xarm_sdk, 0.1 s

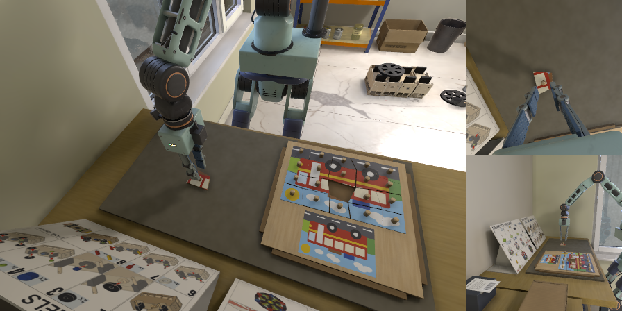R 538 -93 81, 1 1 -100, -100 1 -1, 31. Base. Camera 825 151 576, -57 -25 -78, -32 94 -7
arm.set_servo_cartesian([538.3, -92.9, 80.6, -179.7, 0.6, -90.6])
arm.set_gripper_position(189)
base.move(0.0, 0.0, 0.0)

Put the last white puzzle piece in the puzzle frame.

arm.set_servo_cartesian([539.3, -95.5, 76.4, -179.5, 0.4, -90.6])
